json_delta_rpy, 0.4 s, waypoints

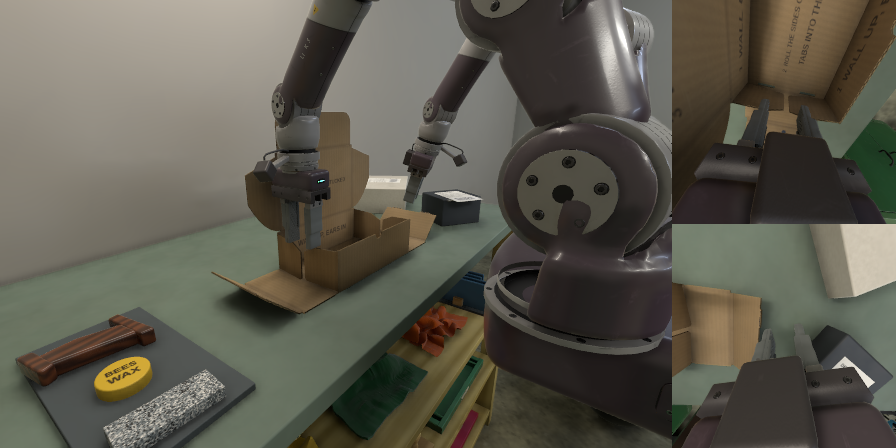R 470 -294 83, 30 -1 -95, 28 -95 10, 30. L 459 123 84, 1 0 -100, -100 -1 -1, 42. Base. Camera 38 517 285, 62 -72 -30, -76 -65 -2

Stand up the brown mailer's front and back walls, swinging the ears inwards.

{"right": {"position": {"x": 0.9, "y": -10.7, "z": -52.6}, "rotation": {"roll": 4.9, "pitch": 2.6, "yaw": -15.8}}, "left": {"position": {"x": -0.5, "y": 0.5, "z": -4.8}, "rotation": {"roll": -0.1, "pitch": 0.3, "yaw": 0.0}, "grip": 0.45}, "base": {"forward": 0.1, "left": 0.0, "turn_left": 0.0}}
